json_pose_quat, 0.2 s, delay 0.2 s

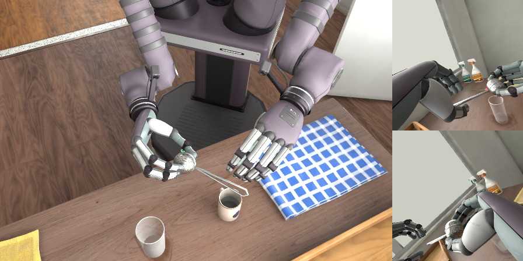R 708 146 229, 32 94 -14, 94 -29 19, 37, tips 15 13 139, 21 65 141, 4 66 141, -12 59 136, -27 61 121. L 690 251 248, 53 -40 -75, -81 3 -59, 32, tips 15 -19 140, 21 -66 140, 4 -65 141, -12 -66 136, -27 -69 121. Camera 1062 298 807, -59 -21 -78, -33 94 0
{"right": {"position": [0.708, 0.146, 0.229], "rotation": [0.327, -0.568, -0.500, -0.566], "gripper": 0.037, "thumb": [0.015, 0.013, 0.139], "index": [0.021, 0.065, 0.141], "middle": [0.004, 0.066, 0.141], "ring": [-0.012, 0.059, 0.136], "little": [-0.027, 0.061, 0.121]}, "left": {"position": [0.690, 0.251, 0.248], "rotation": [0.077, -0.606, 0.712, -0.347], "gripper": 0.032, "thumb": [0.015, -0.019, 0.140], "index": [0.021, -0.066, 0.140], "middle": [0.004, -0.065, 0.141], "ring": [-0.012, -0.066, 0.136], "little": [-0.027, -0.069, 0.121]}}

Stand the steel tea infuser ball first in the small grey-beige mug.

{"right": {"position": [0.709, 0.146, 0.229], "gripper": 0.023, "thumb": [0.017, 0.027, 0.138], "index": [0.021, 0.057, 0.139], "middle": [0.005, 0.060, 0.139]}, "left": {"position": [0.696, 0.247, 0.242], "gripper": 0.020, "thumb": [0.015, -0.025, 0.140], "index": [0.021, -0.060, 0.141], "middle": [0.004, -0.058, 0.141], "ring": [-0.012, -0.060, 0.136], "little": [-0.027, -0.063, 0.121]}}
